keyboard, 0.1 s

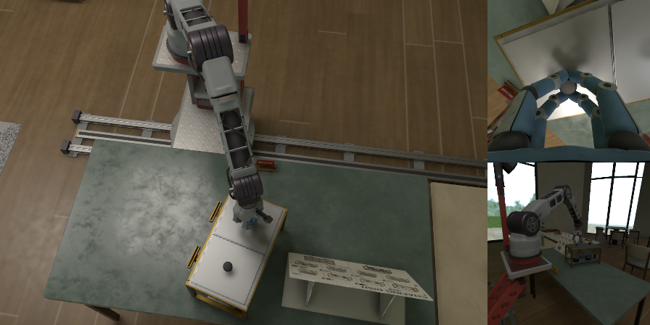R 10 1370 500, 2 100 -2, -62 0 -79, 0, tips 20 -7 146, 18 7 146, -18 6 147, -18 -7 147. Base. Camera 1607, 0 89 46, 100 0 0

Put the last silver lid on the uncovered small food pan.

> z16 thumb 0 -3 1 index 0 4 1 middle 0 5 1 ring 0 -5 1
